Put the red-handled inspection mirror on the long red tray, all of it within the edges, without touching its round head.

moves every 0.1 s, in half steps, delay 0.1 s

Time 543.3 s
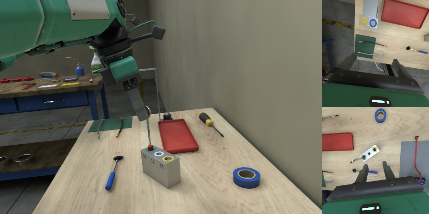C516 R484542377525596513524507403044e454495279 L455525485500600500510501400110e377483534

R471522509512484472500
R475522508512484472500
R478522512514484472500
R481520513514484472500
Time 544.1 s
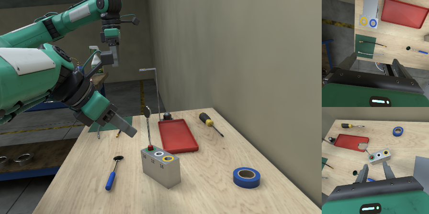C516 R477553383556573539550508414044e450507269 L455525485500600501510501400110e377483534

R502518516514484472500
R506514515514484472500
R506512515512486474500e491536488
R507512513511488477500e490536492
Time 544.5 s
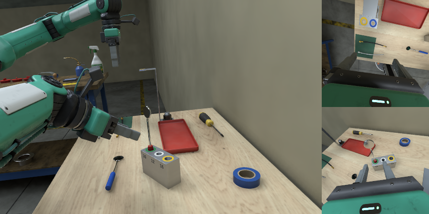C516 R478557387564556553562503421044e448517266 L455525485500600501510501400110e377483534

R510510514508490482500e486560495
R512510514506494490500e481586498
R510506508503498495500e484576500
Re492534500
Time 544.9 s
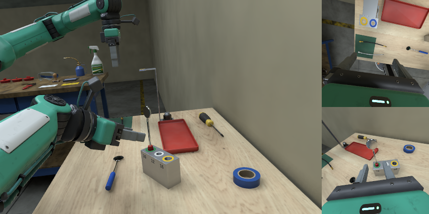C516 R480559390566546559566500425044e445530264 L455525485500600501510501400110e377483534

R498498499
hold
hold
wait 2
R497498497
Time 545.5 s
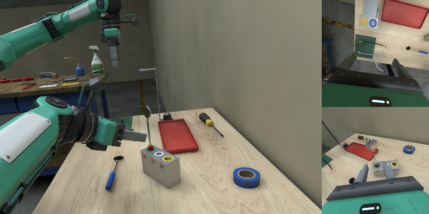C516 R481559390567545559567500425044e444534264 L455525485500600501510501400110e377483534

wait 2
R500500500
R513510511e499528513
R526520522e498552525
R528520522e496552528
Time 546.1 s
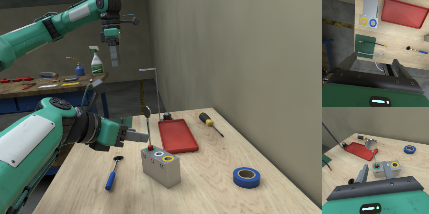C516 R483561392566545559567500425044e444536265 L455525485500600501510501400110e377483534

R521516520e497540523
R514510513e498526517
R508504506e499516513
R504500501e499508506
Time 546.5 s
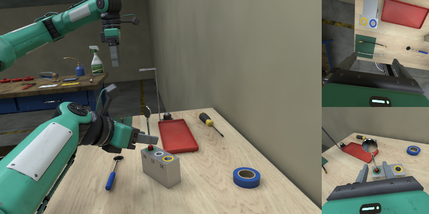C516 R487565396566545559567500426044e444545270 L455525485500600501510501400110e377483534

hold
hold
R498500499500500500460
R498500499500500500460
R498498499500500500460
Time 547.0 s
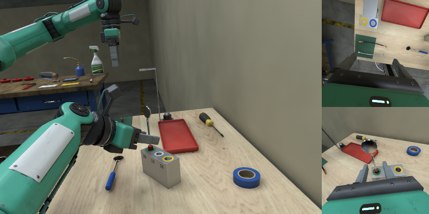C516 R488565396566545559567500425040e444546271 L455525485500600501510501400110e377483534

hold
hold
hold
R499494496
R499480496
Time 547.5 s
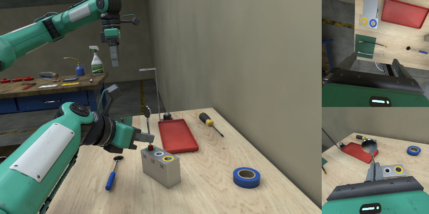C516 R488565396566545559567500425003e444546271 L455525485500600501510501400110e377483534

R498462499
R498438499
R500424498
R500428498
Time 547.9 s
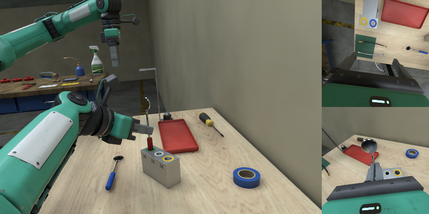C516 R488557396566545559567500425003e446542271 L455525485500600501510501400110e377483534

R498446499
R498470499
R500488498
hold
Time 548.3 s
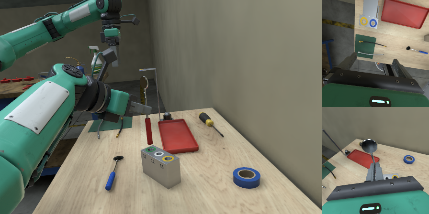C516 R488546396566546559567500425003e448534272 L455525485500600501510501400110e377483534

hold
R499498506504508507500
R504496516507514513500
R509496527509520518500
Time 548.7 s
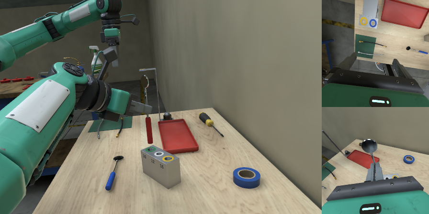C516 R488545397567546558565502424003e449535273 L455525485500600501510501400110e377483534

R510496533510524524500
R511498536510526524500
R511500536510526524500
R511500536512524526500
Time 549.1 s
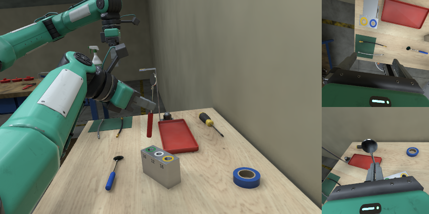C516 R491545404568554550549518415003e454537286 L455525485500600501510501400110e377483534

R511502536512524526500
R511504536510526524500
R511506536510526524500
R511506536512526524500
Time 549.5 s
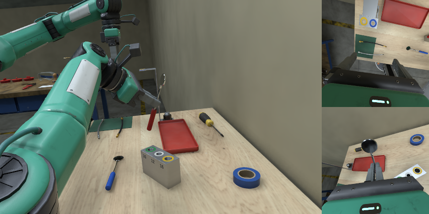C516 R494546413565563542527533409003e457539301 L455525485500600501510501400110e377483534

R511508536512526524500
R511512536510526524500
R511512536510524524500
R509514537512524524500
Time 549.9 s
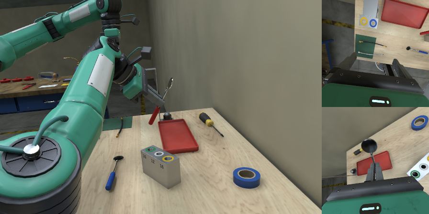C516 R497548422560572535501543410003e458540315 L455525485500600501510501400110e377483534

R509514535512526524500
R509516535511526526500e490512560
R510516533511524526500e488514559
R510518533512524524500
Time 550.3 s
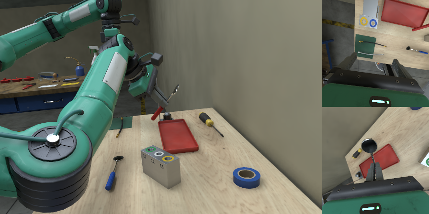C516 R499552430552580530475548416003e456542328 L455525485500600501510501400110e377483534

R508520531512526524500
R507522529510526524500
R507522529510526524500
R507522527512526524500
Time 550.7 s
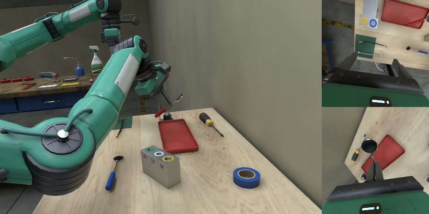C516 R502557438541587528450547428003e454544339 L455525485500600501510501400110e377483534

R506524525512524524500e492494535
R506524523512524524500e497484530
R506524523512526524500
R505528519512526524500
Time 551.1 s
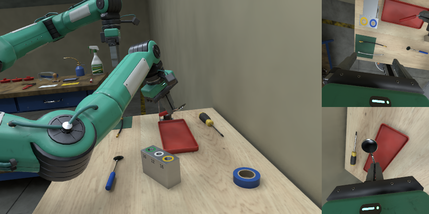C516 R504563444530591529429541444003e452542347 L455525485500600501510501400110e377483534

R503530520512524524500
R504528516510524524500
R501528514510526524500
R500530510512526524500
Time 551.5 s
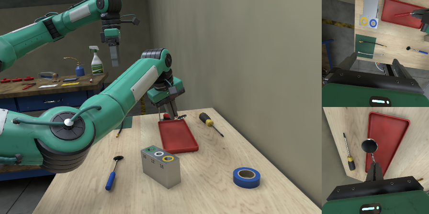C516 R505570449518593532412530462003e449543353 L455525485500600501510501400110e377483534

R500532508512524524500
R499532504510522522500e498496509
R499526502509520518500
R498518499508516515500
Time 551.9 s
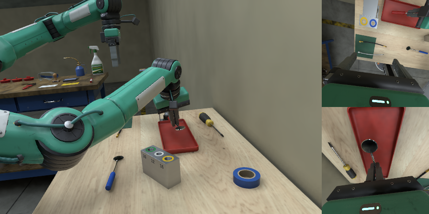C516 R506577452507593537403515482003e448544356 L455525485500600501510501400110e377483534

R496514499505512511500
R498506499503506505500
hold
R497496497500500500500
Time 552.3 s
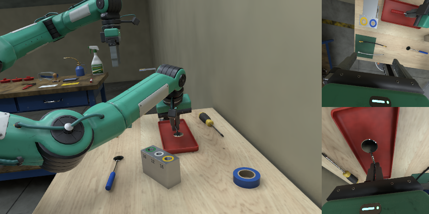C516 R506581452503591541401507492003e447545356 L455525485500600501510501400110e377483534

hold
R498498499
R496508501
R496518501
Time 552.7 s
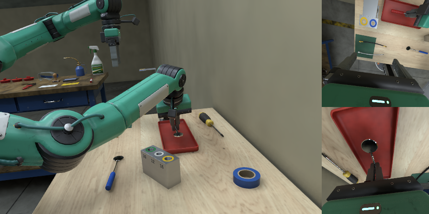C516 R506581452503591541401507492003e447545356 L455525485500600501510501400110e377483534

R496518501
R496514501
R498510499
R497504497
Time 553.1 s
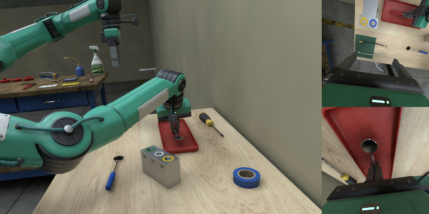C516 R505585453503591540401507491003e446546357 L455525485500600501510501400110e377483534

R497500497
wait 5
R497496497
hold
hold
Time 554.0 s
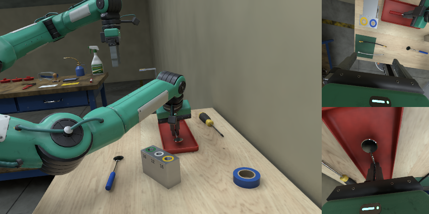C516 R505586453503591541401507492003e446547357 L455525485500600501510501400110e377483534

hold
R498496499500500500520
hold
hold
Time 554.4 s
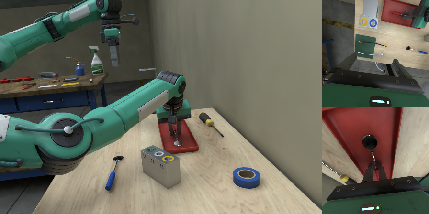C516 R505586453503591540401507492024e446547357 L455525485500600501510501400110e377483534

hold
R499486494
R497462488
R498434482
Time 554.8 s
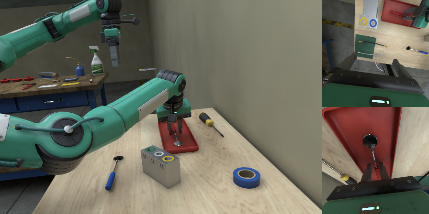C516 R505584452503591540401507492023e446547357 L455525485500600500510501400110e377483534

R498412476
R498408474
R497420478e511474493
R497446486
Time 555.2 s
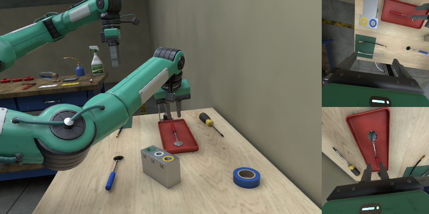C516 R505566447503591541401507492023e450542352 L455525485500600501510501400110e377483534

R496476493 L498498499
R499494496
hold
hold
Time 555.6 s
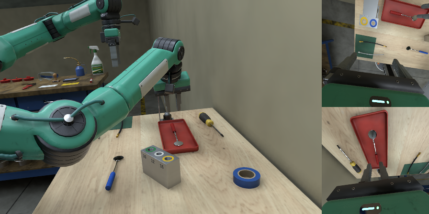C516 R505561446503591540401507491023e451540351 L455525485500600501510501400110e377483534

hold
hold
hold
hold
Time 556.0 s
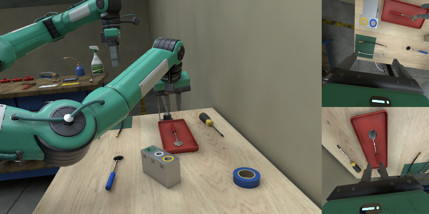C516 R505561446503591540401507491023e451540351 L455525485500600501510501400110e377483534

hold
hold
hold
hold
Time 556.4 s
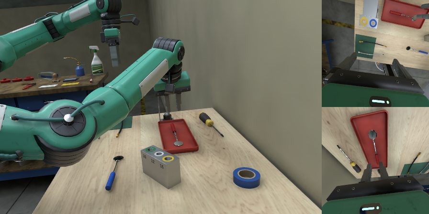C516 R505561446503591540401507491023e451540351 L455525485500600501510501400110e377483534

done
